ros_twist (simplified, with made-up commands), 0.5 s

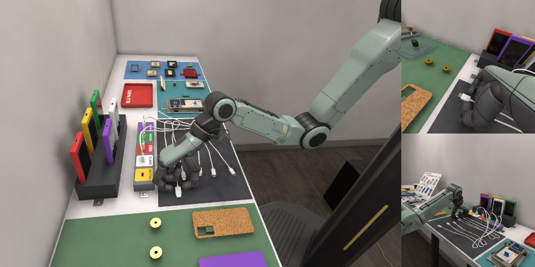R 378 512 0, -27 20 -94, 68 73 -4, 12, tips 22 34 129, 23 78 131, 7 52 89, -14 49 80. Base. Camera 108 832 532, 44 -66 -61, -79 -61 9

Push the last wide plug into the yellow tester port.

twist: {linear: {x: 0.000, y: 0.001, z: -0.008}, angular: {x: 0.01, y: 0.00, z: 0.00}}
gripper: {position: 0.010}
thumb: {thumb_x: 0.000, thumb_y: 0.002, thumb_z: -0.002}
index: {index_x: 0.002, index_y: -0.004, index_z: 0.000}
middle: {middle_x: 0.000, middle_y: 0.000, middle_z: 0.000}
ring: {ring_x: 0.000, ring_y: 0.000, ring_z: 0.000}
cmd_vel: {linear: {x: 0.000, y: 0.000}, angular: {z: 0.000}}
